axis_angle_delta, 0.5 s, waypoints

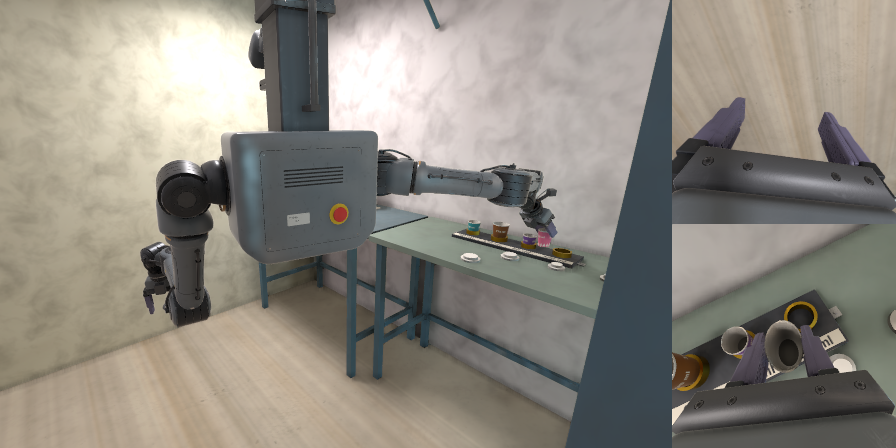R -7 -969 910, -5 -71 -71, -100 7 0, 43. L 500 332 676, 7 -6 -100, -19 -98 4, 94. Base. Camera -745 277 1299, 86 -43 -28, -45 -89 -1

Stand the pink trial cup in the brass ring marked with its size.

right position: -2.9 -1.9 -0.3; rotation: -0.12 0.24 -0.96 1.6; gripper: 4.1
left position: 0.0 0.0 0.0
base: 0.0 0.0 0.0
